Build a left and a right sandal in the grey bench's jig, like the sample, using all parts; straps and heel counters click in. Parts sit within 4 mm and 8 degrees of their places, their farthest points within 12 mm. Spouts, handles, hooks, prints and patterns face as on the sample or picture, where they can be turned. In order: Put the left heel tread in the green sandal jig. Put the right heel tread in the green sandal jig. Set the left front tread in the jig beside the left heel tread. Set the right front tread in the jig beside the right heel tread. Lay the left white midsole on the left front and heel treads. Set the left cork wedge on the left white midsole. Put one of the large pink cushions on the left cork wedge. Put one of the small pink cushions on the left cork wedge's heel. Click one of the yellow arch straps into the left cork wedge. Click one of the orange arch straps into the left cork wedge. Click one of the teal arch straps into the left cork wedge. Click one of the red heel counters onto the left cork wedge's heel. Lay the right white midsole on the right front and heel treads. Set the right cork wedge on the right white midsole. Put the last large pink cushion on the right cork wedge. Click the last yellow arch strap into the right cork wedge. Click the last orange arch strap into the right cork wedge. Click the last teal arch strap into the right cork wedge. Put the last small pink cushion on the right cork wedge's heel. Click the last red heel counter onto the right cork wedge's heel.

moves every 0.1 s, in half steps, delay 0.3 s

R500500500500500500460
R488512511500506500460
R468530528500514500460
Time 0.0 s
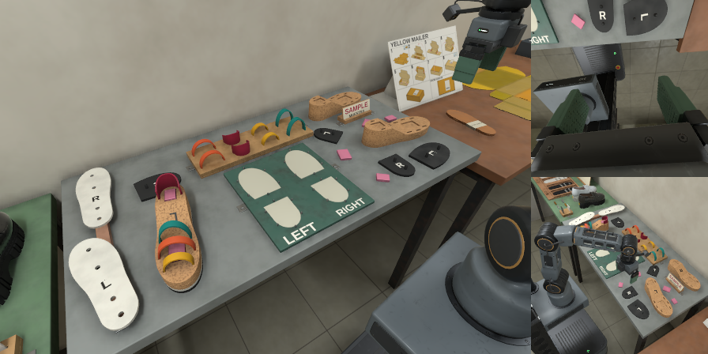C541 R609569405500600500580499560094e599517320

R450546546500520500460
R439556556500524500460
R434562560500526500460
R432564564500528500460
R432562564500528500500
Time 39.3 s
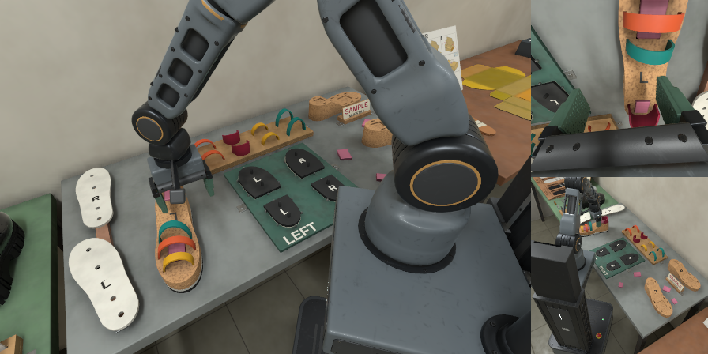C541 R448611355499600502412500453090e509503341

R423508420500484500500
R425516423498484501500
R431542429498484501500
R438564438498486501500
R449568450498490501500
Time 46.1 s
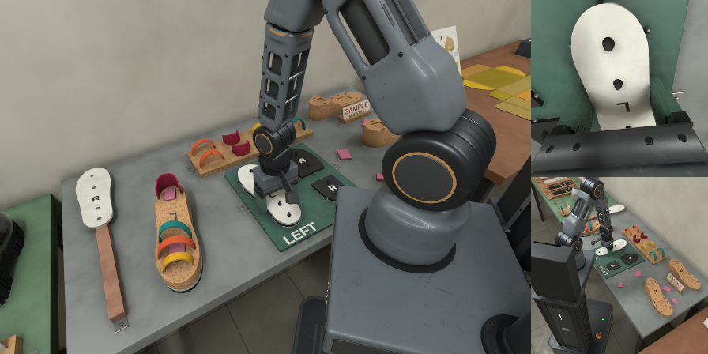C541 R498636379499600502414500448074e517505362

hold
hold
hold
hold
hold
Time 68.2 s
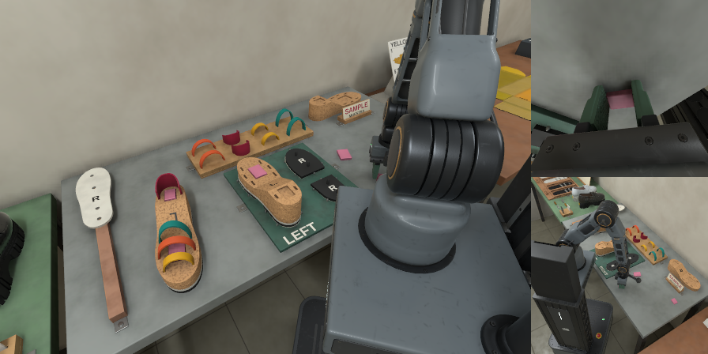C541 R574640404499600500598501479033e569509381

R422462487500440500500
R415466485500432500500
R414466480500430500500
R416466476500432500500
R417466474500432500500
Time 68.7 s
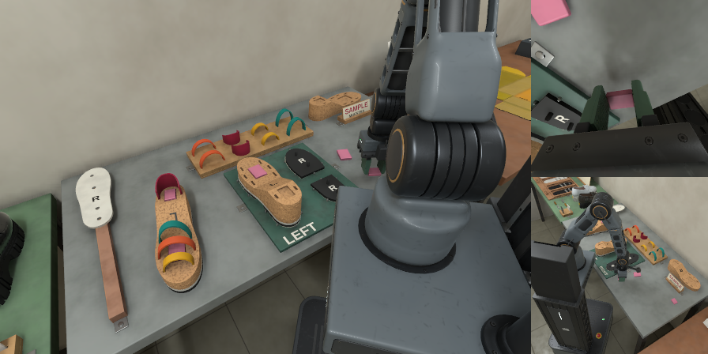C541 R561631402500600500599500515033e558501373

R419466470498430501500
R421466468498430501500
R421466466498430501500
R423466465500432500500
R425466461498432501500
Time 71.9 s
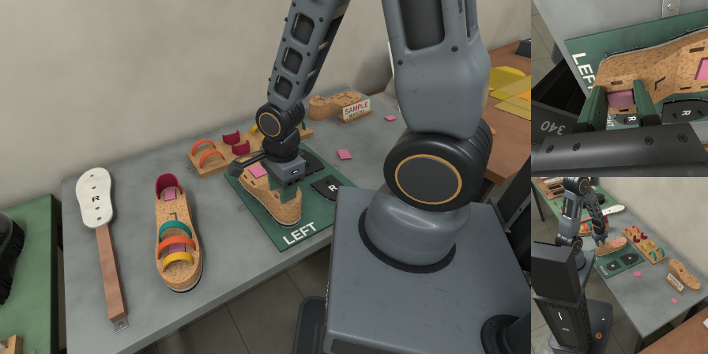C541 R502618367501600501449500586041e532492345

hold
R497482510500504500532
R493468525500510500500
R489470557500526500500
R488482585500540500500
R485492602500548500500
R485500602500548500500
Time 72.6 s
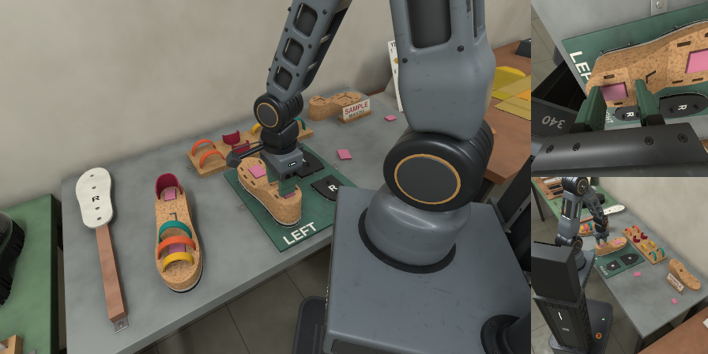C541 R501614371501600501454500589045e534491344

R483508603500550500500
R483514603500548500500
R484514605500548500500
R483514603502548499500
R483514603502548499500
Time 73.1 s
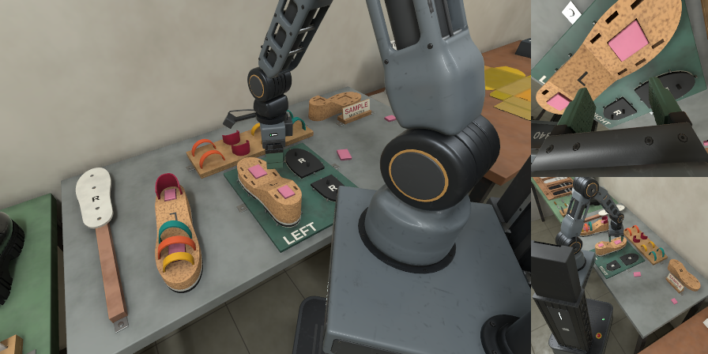C541 R497613397500600500496500600073e531496356

R482516602501548502500
R482514602501548502500
R483514603502550499500
R483516603502548499500
R482518602501546502500
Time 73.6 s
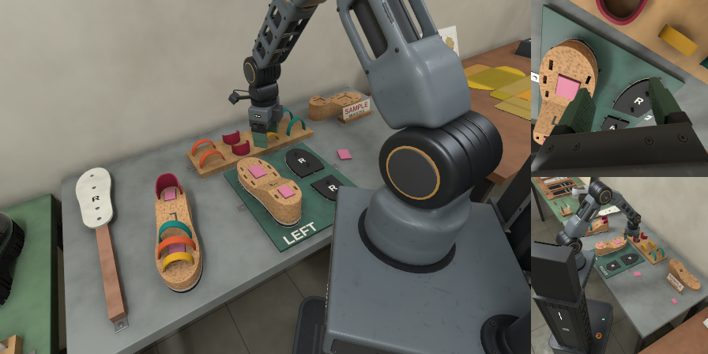C541 R492617425500600499539501592073e526507373

R482524602501548502500
R485530595500546500500
R487530581502538499500
R490524561502528499500
R492512533503516500500
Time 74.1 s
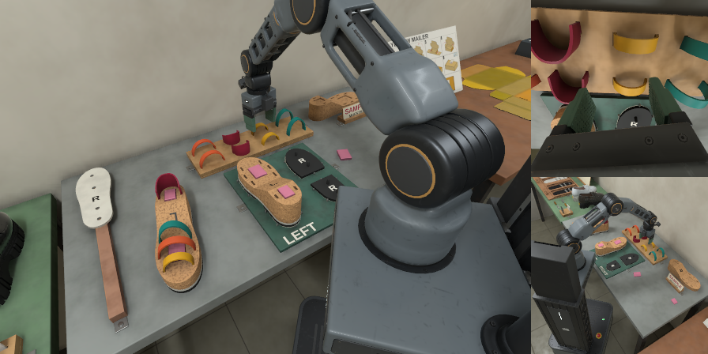C541 R486623454500600499578501563073e522531391

hold
R498500501
hold
R500504500
R500518500
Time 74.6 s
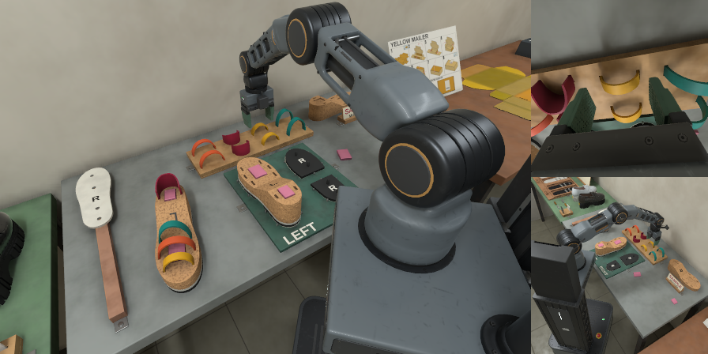C541 R485626463500600500586500551073e521541395

R500534500
R500542500
R500538500
R499524498
hold
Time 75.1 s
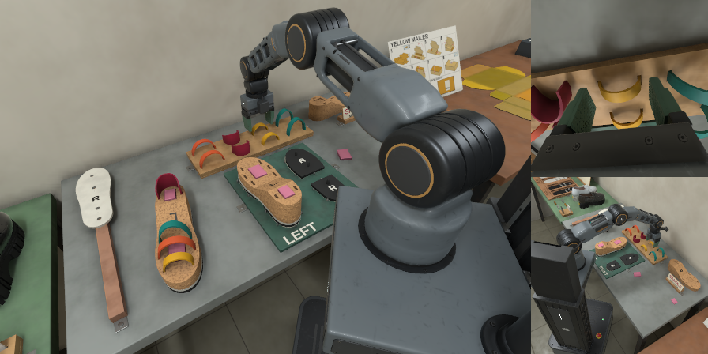C541 R485631463500600500586500552073e521544396

R500500500
R500498500500500500475
hold
R500500500
hold
hold
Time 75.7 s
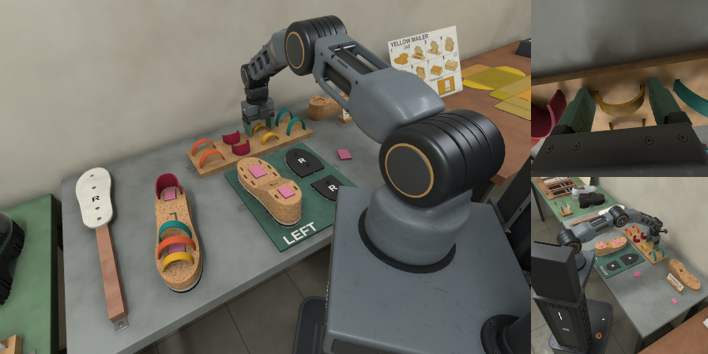C541 R485635463500600500586500552073e520547396

hold
hold
hold
R500478497
R499456488
R497440465
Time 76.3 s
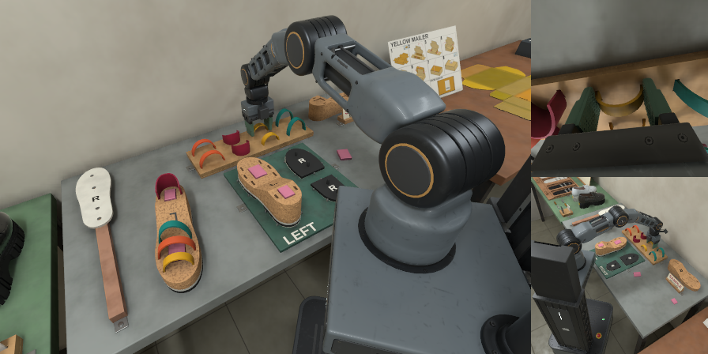C541 R485635463500600500586500552059e520547396

R494436440
R492434424
R494442416497498500500
R492464407497496500500
R492488400500496500500
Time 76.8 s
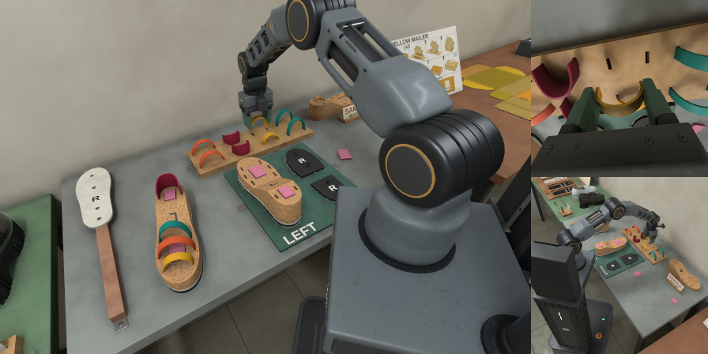C541 R484623454500600501586500552059e521533391

R490504397500496500500
R491510395
R491516395
R492522400
R492522417
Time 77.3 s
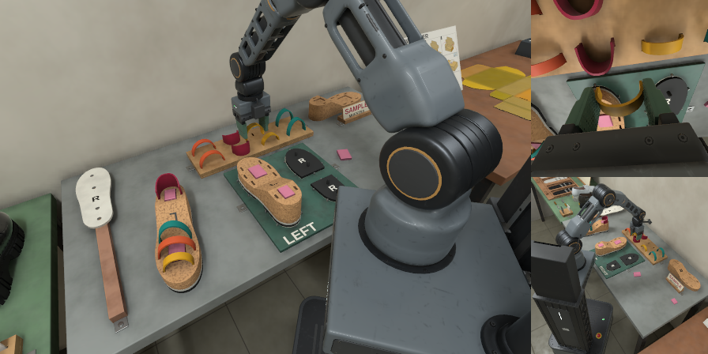C541 R482617428500600500584500554059e521514377

R494516437
R497510465
hold
R500500500
hold
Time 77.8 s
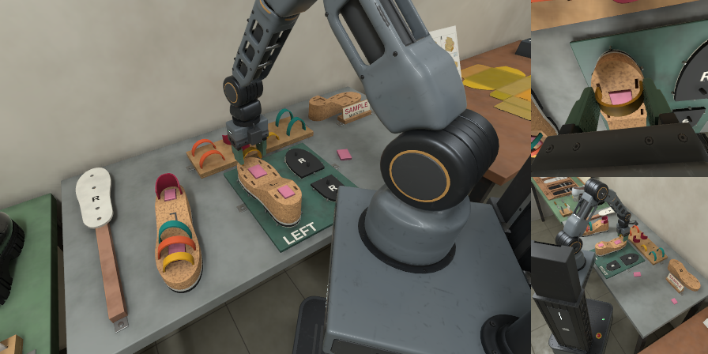C541 R481622406500600500584500554059e519507367

R500502500
R500510500499504498500
R500518500499508498500
R500524500
R500526500
R500532500
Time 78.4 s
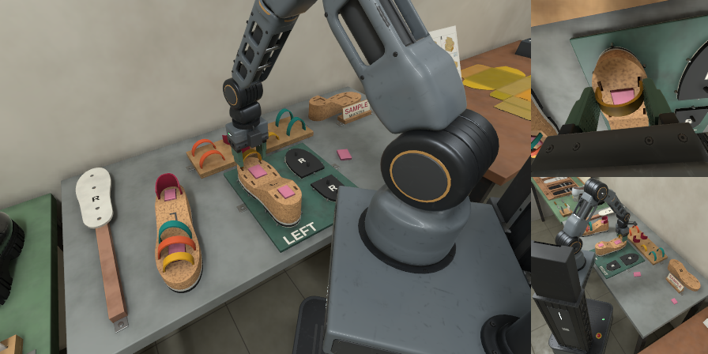C541 R481623406500600499585500553059e518508368

R500534500
R500534500
hold
hold
R500518500
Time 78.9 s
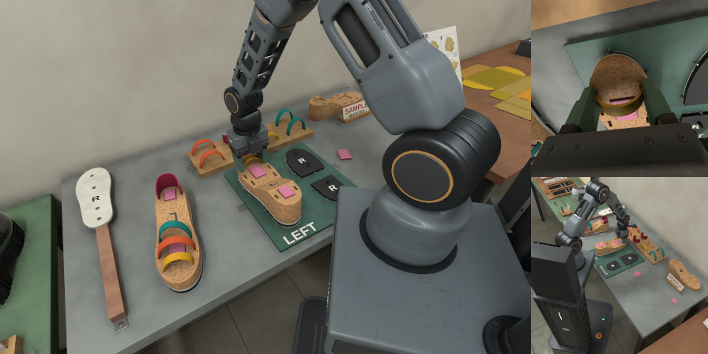C541 R481627406500600500586500551059e516510370

R500506500499500498515
R500504500
R500502500
hold
hold
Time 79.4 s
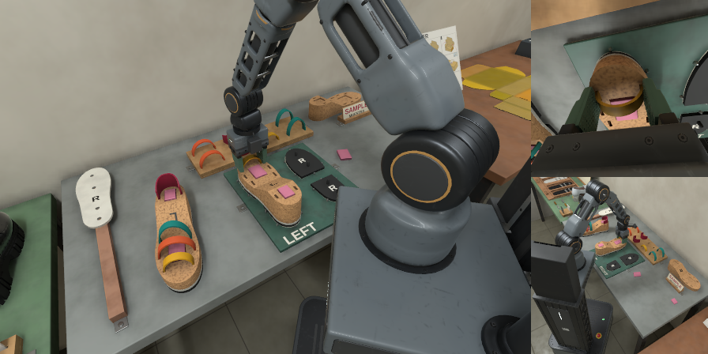C541 R481627406500600500586500551059e517510369

hold
R500500500
hold
hold
R498470501
R492444506500500500516
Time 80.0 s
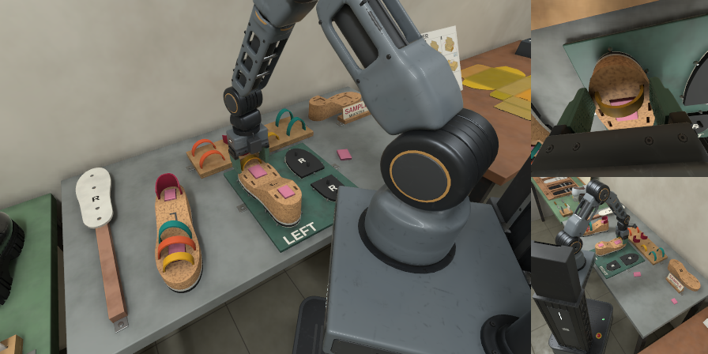C541 R481627406501600499586500551074e517510369

R465450527
R437474550
R420498563
R418508564
R420514563
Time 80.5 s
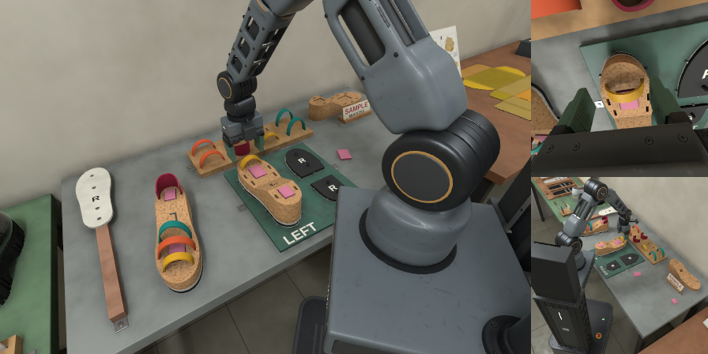C541 R476619410501600499586500551074e518508367

R418516564501500502500
R418518564
R421518562
R431518555
R448516540
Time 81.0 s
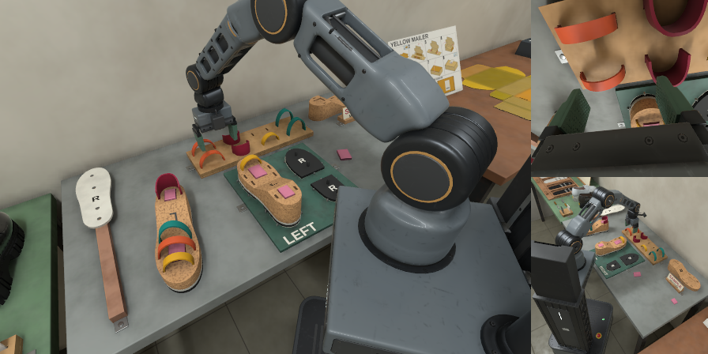C541 R454621426501600499586500551090e507525376

R471510521
hold
R500500503501500502500
hold
R500504500
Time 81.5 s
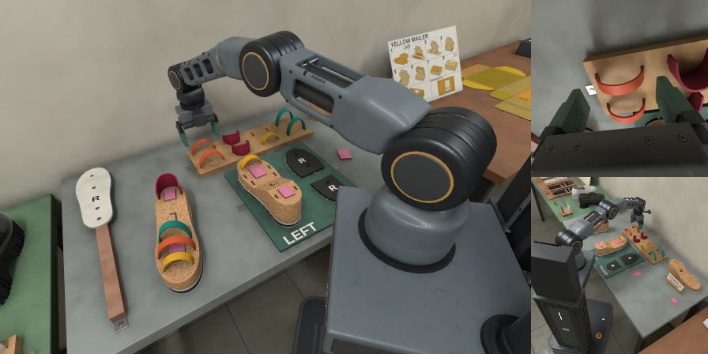C541 R440624436501600499586500551090e500549382

R500522500
R502542499
R502552499
R500548500
R500528500
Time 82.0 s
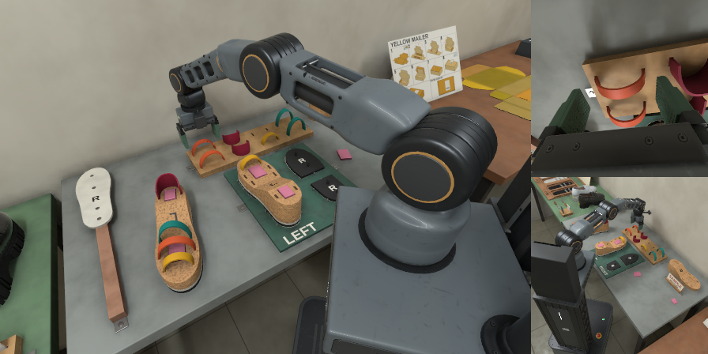C541 R440627436500600500586500551090e499550382

R500512500
hold
R500500500500500500475
hold
hold
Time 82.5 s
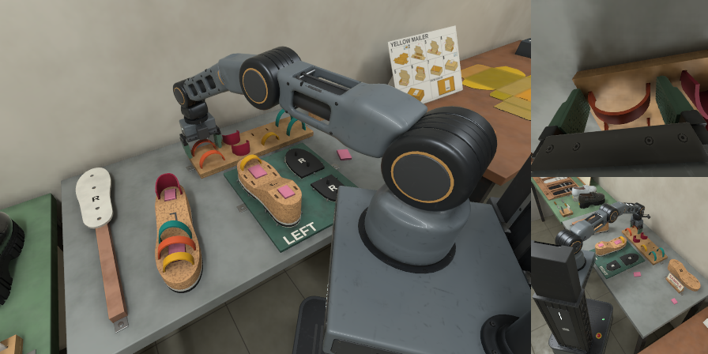C541 R441635436500600500586500551090e499556382

hold
hold
hold
hold
hold
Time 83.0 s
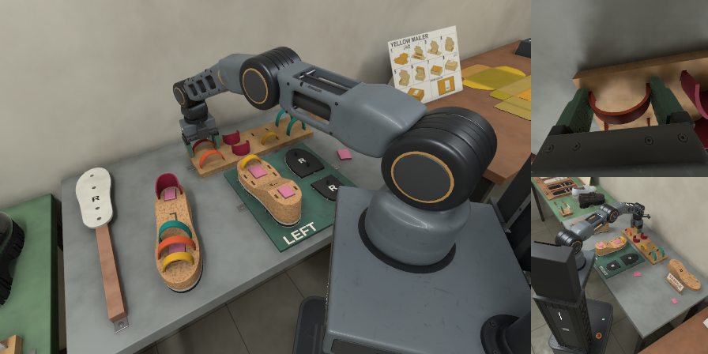C541 R440635436500600500586500551076e499556382

R502478499
R505456494
R522440482
R540436466500498500500
R553432454500496500500
R560434447499496498500
R568448441
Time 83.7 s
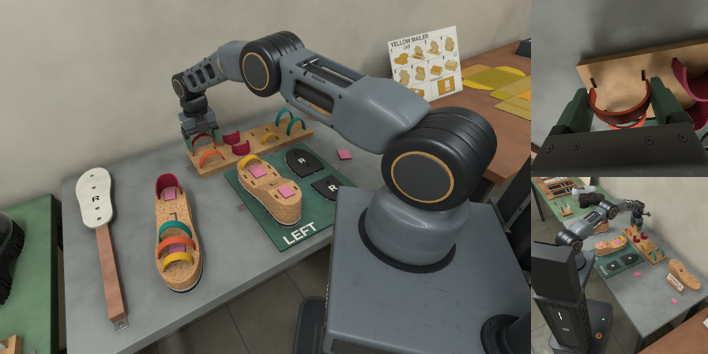C541 R442628435500600500586500551076e500546381

R575466436
R577474432
R579478431
R579488431
R577500432
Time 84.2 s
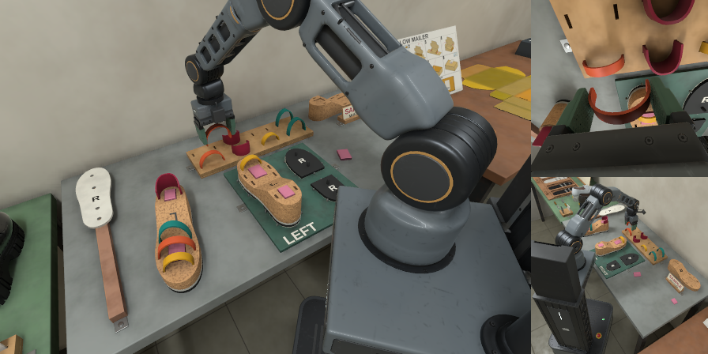C541 R461613419500600500585500553076e513513370

R575520436
R567538442
R541552465
R515554487
R503536498
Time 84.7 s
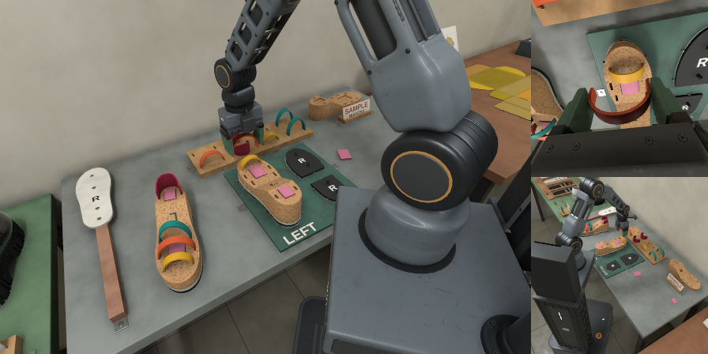C541 R480612403500600500585500553076e522502362

R500512500
hold
hold
hold
hold
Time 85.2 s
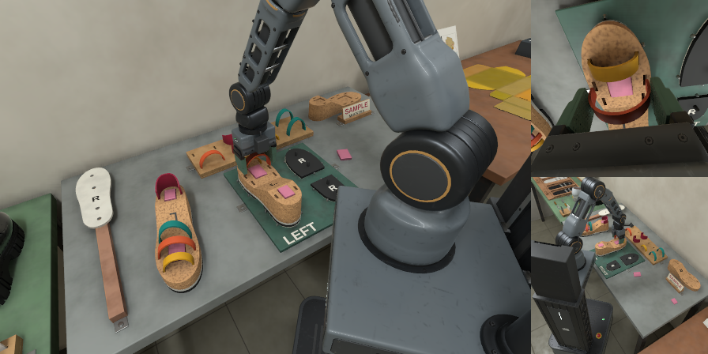C541 R486622399500600499585500553076e521504364

R500510500500502500500
R500520500500506500500
R500524500
R500526500
R500532500
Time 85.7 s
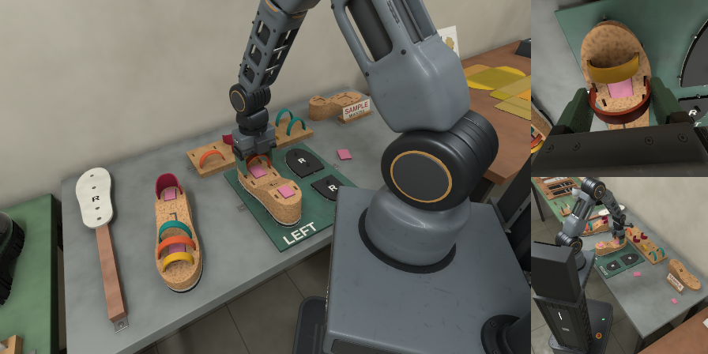C541 R486624399500600499586500552076e520505364

R500534500
R500534500
hold
R500534500500500500500
hold
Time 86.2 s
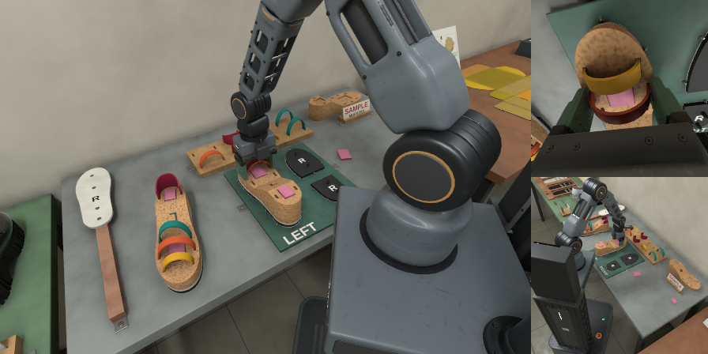C541 R486627399500600500586500551076e518507366

R500532500
R500520500
R500506500500500500515
R500504500
R500502500
hold
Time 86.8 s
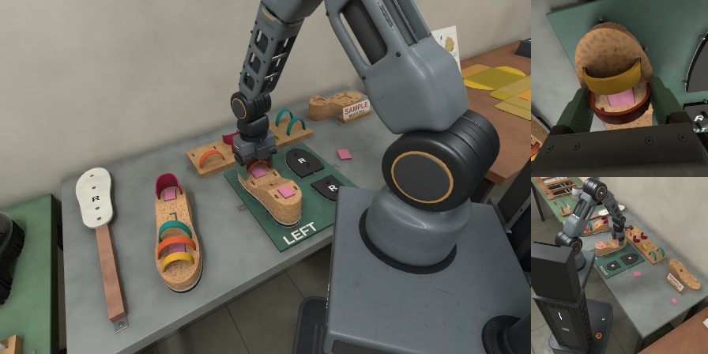C541 R486627399500600500586500551076e519507366

hold
hold
hold
hold
R500472500
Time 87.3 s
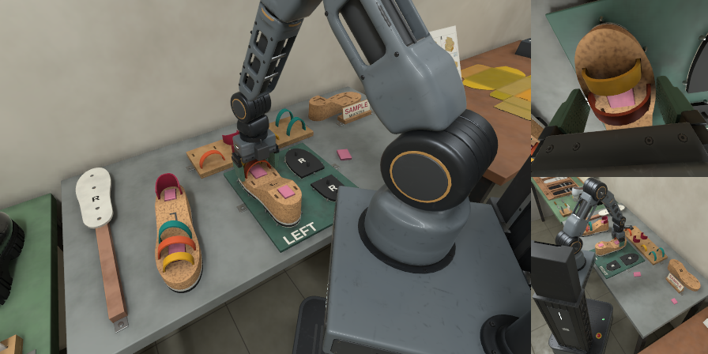C541 R486627399500600500586500551091e519507366

R501444504500500500491
R509434530
R517448562
R525472586
R528494593
R529504598
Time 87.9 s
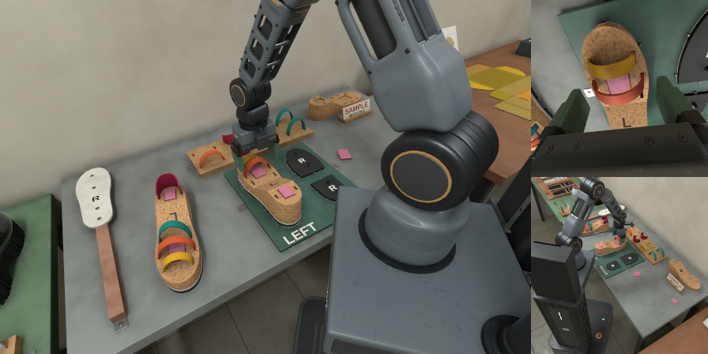C541 R486618401500600500586500551087e523502363

R530508599
R530508599
R529508598
R529508598
R530508597
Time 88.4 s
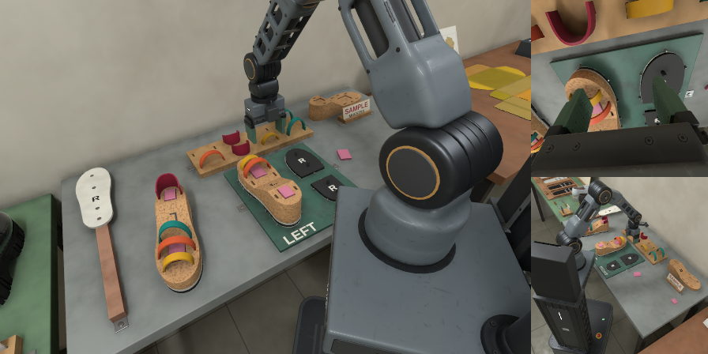C541 R494615428500600499586500551082e527510377

R530508599
R530510599
R529514598
R526518595
R523518580
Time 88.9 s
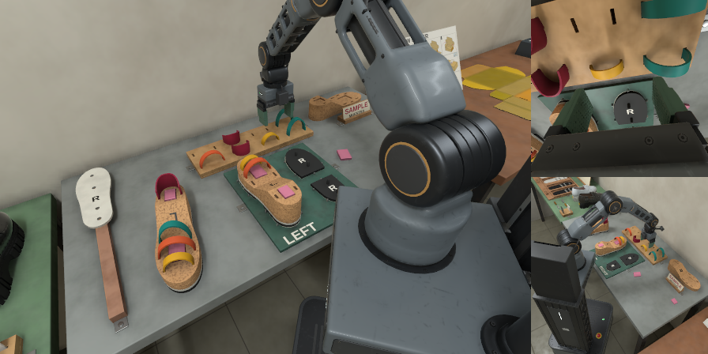C541 R501617452500600499586500551082e530521388

R518514559
R509506533
hold
hold
R500500500
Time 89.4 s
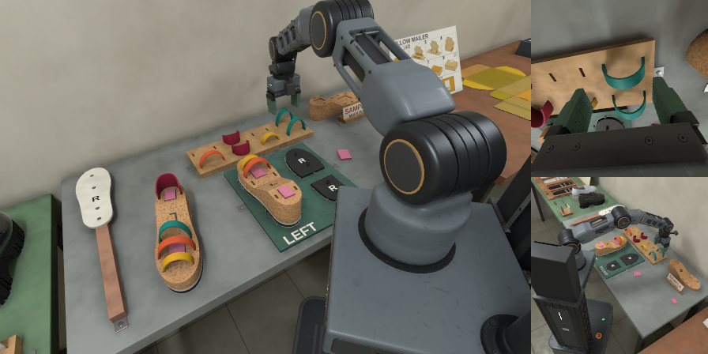C541 R507621474500600499586500551082e532542400

R498504501
R498520501
R500536500
R500546500
R500546500
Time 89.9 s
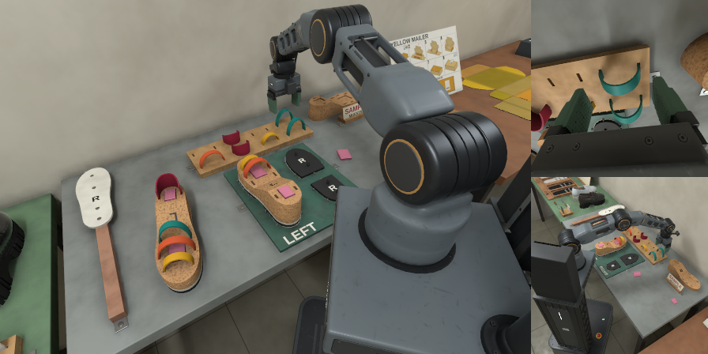C541 R507621476500600500586500551082e532544400

R500544500
R500538500
R500524500
hold
hold
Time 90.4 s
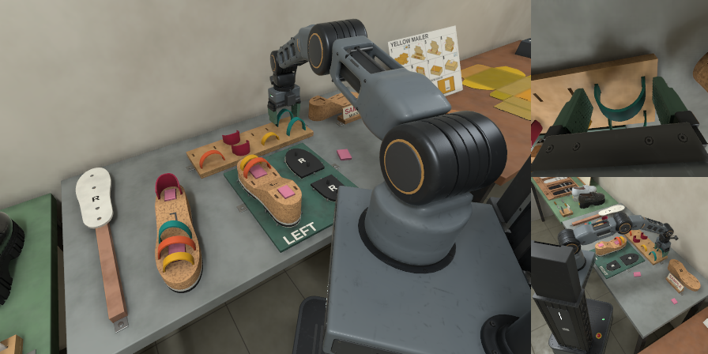C541 R507632476500600500586500551082e532551402

R500498500500500500475
hold
hold
hold
hold
hold
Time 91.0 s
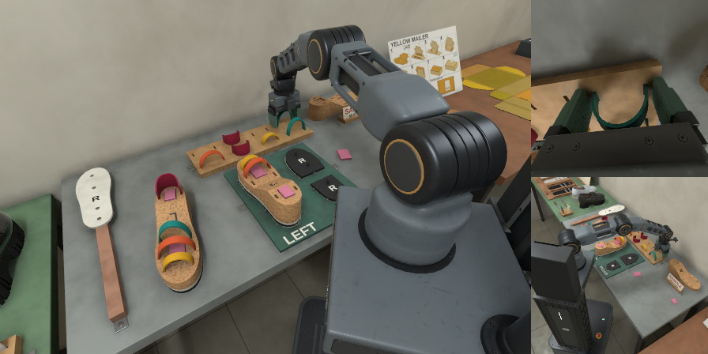C541 R507635476500600500586500551082e532553402

hold
hold
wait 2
R499478496
R497454490
R493434466
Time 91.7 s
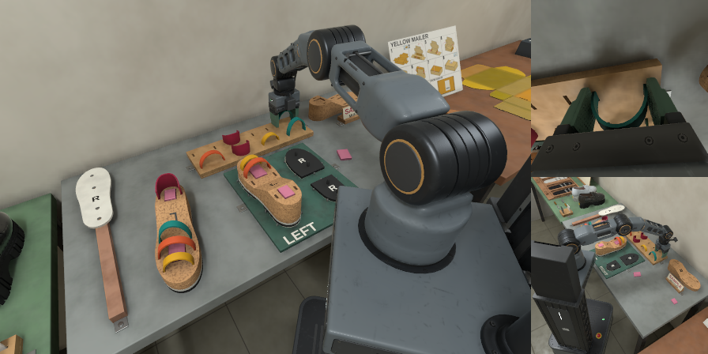C541 R507635476500600500586500551067e532553402

R487426441
R483424426500498500500
R482430420
R482450410497496500500
R478470398497496500500
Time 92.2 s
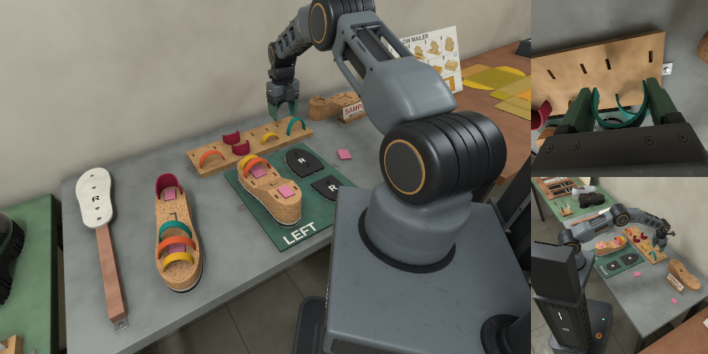C541 R505621467500600500586500551067e532537397

R477484393
R476488392
R476490394
R476488394
R476488392
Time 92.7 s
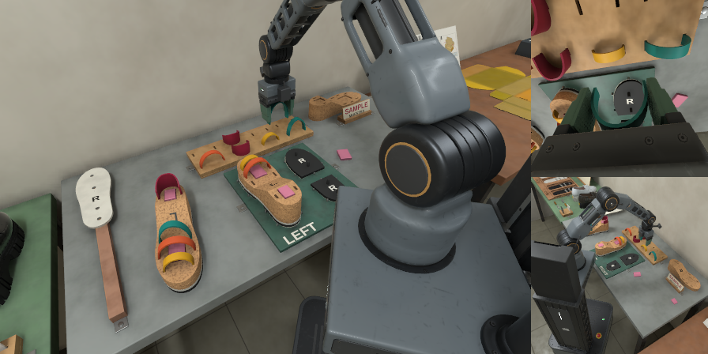C541 R500611442500600500585500553067e531513382

R476490392
R476496392
R477506396
R477528403
R480548414
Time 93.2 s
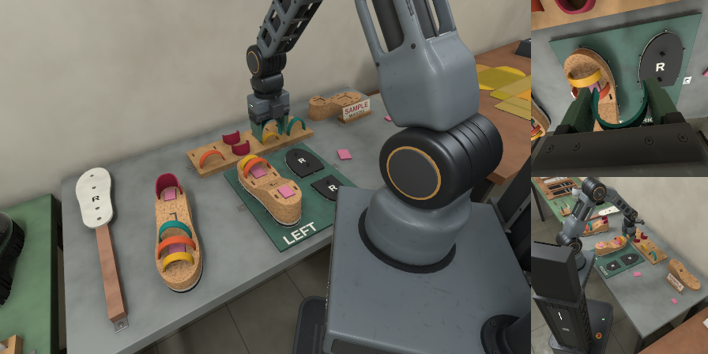C541 R495608413500600500585500553067e530501365

R486560443
R496560474
R499540491
hold
hold
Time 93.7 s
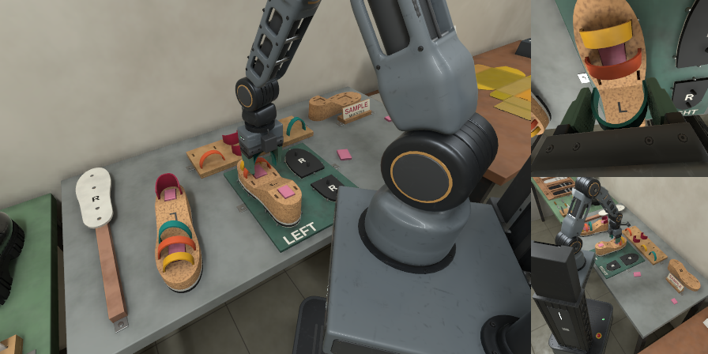C541 R490619392500600500585500553067e526499358

hold
hold
hold
R501510502501502502500
R501520502503506500500
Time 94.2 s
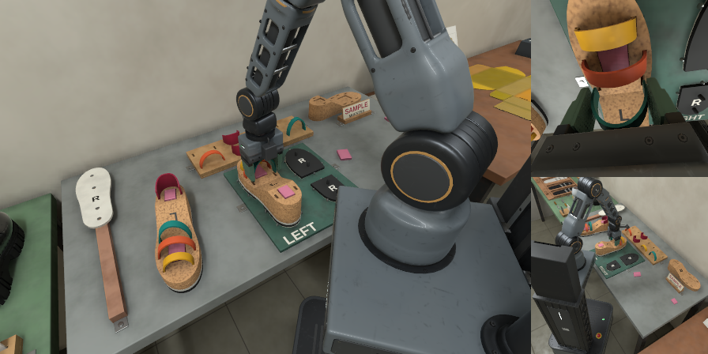C541 R490622391500600499585500553067e523501360

R500526500
R499526498
R500530500
R500532500
R500534500
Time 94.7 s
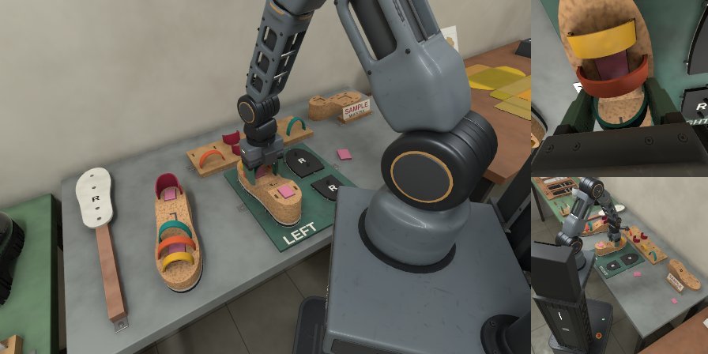C541 R490626391500600500586500551067e521503362

hold
hold
R500520500
R500506500500500500515
R500504500
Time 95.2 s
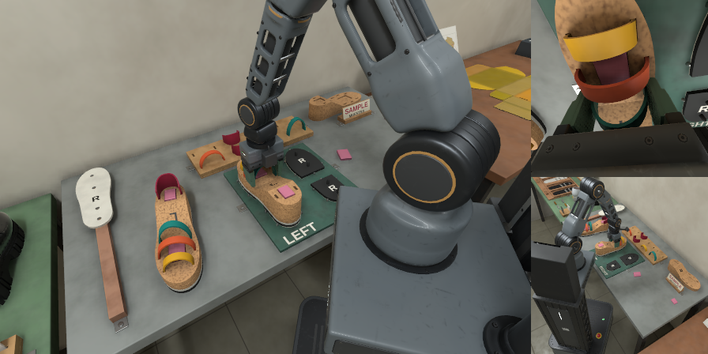C541 R490627391500600500586500551067e520504363

hold
hold
hold
hold
R500498500
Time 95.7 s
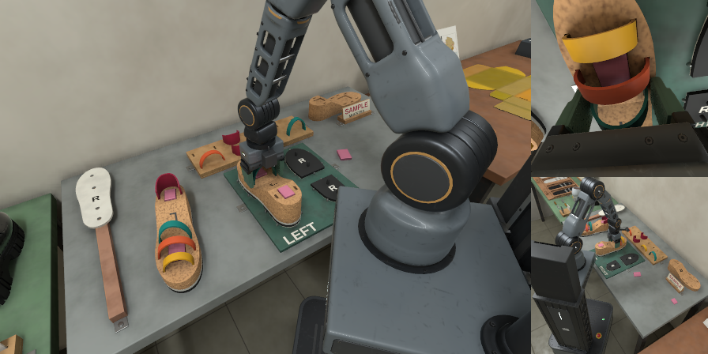C541 R490628392500600500586500551082e520504363

hold
hold
hold
R500470500
R498442504500500500487
R491428521
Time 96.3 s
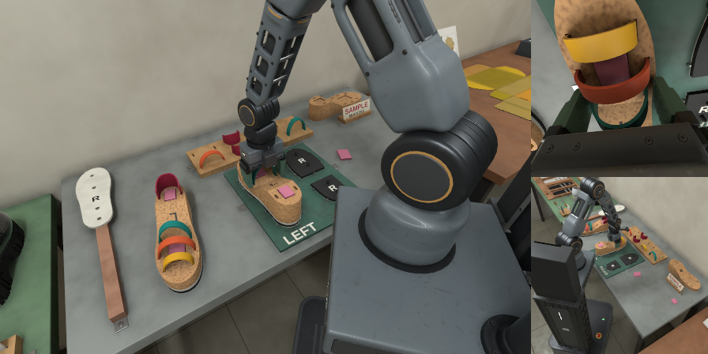C541 R490627392500600500586500551082e520504363

R480438544
R469464569
R460490585
R457510595
R457518595
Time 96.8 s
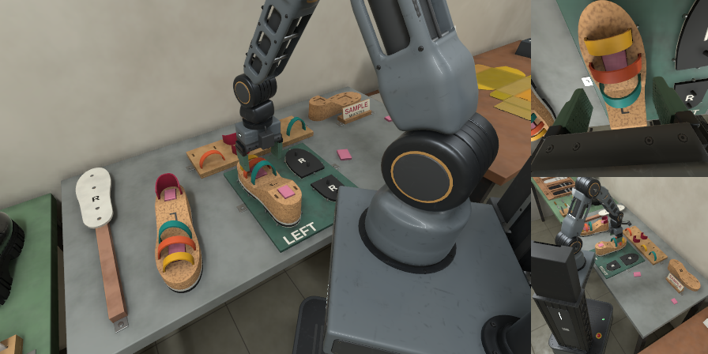C541 R488614396500600501586500551078e526499358

R458522592
R458524592
R458526592
R458526592500500500500
R458526592
